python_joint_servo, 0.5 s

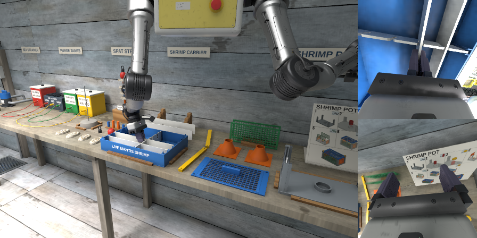R joints -41 6 70 123 71 -62 145, 133 -595 408, 76 -22 -61, -28 -96 -1, 94. L joints -28 -6 27 93 22 -80 40, 115 304 61, -9 -32 -94, -96 27 0, 3. Torso joints 672. Base. Camera -882 -106 532, 93 19 -32, 20 -98 0
right.servo_j([-0.714, 0.107, 1.215, 2.153, 1.235, -1.088, 2.529])
right.gripper.move(0.094)
left.servo_j([-0.493, -0.098, 0.473, 1.627, 0.388, -1.396, 0.699])
left.gripper.move(0.003)
torso.move(0.672)
base.move(0.000, 0.000, 0.000)

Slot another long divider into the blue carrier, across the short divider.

left.servo_j([-0.485, -0.096, 0.473, 1.602, 0.387, -1.379, 0.693])
left.gripper.move(0.015)
